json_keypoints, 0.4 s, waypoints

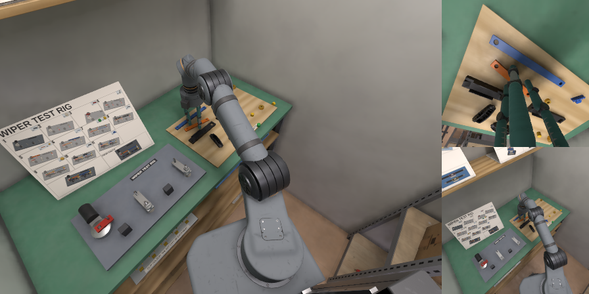R 709 16 24, 0 0 -100, 97 26 0, 47. Camera 10 143 732, 57 -21 -79, -35 -94 0
{"arm": {"points": [709.2, 15.8, 144.0, 676.8, 7.0, 24.0, 741.8, 24.4, 24.0]}}

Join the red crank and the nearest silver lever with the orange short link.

{"arm": {"points": [708.5, 15.7, 144.3, 696.2, 11.7, 24.2, 722.5, 18.9, 24.4]}}
